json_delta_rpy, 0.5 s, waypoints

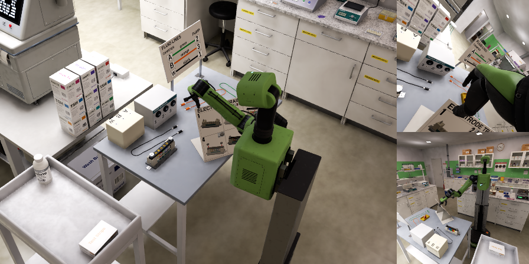R 547 -466 1193, -7 -25 -97, 77 -63 11, 37, tips 15 11 124, 15 82 126, 7 43 74, -10 40 66. Base. Camera -228 1077 2586, 32 -66 -68, -88 -46 3

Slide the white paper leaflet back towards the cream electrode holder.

{"arm": {"position": {"x": -30.7, "y": -31.3, "z": -1.1}, "rotation": {"roll": 2.4, "pitch": 22.0, "yaw": 3.3}, "thumb": {"thumb_x": 0.1, "thumb_y": -0.3, "thumb_z": 0.0}, "index": {"index_x": 0.0, "index_y": -0.1, "index_z": 0.0}, "middle": {"middle_x": 0.0, "middle_y": 0.1, "middle_z": -0.1}, "ring": {"ring_x": 0.0, "ring_y": 0.0, "ring_z": 0.1}}}
